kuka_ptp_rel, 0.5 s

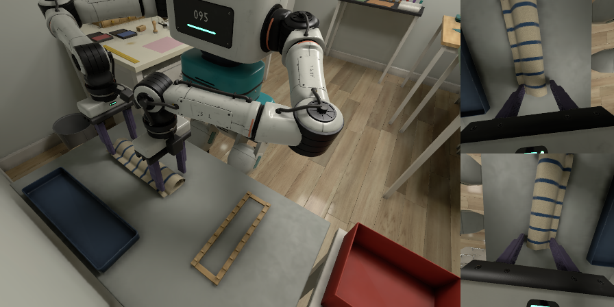R joints 85 29 -92 104 -95 87 -13, 423 -89 29, 0 -1 -100, 100 -2 0, 68. L joints 78 34 -83 106 80 -93 -20, 426 119 27, 0 0 -100, -100 2 0, 68. Torso joints 284. Base. Camera 671 448 523, -60 -37 -71, -57 82 6

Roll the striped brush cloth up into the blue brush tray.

R: PTP_REL {A1 -1.20, A2 -0.19, A3 -0.84, A4 -0.70, A5 -1.32, A6 -1.16, A7 -0.35}
L: PTP_REL {A1 -0.91, A2 -0.13, A3 -1.07, A4 -0.81, A5 -1.17, A6 1.42, A7 -0.52}
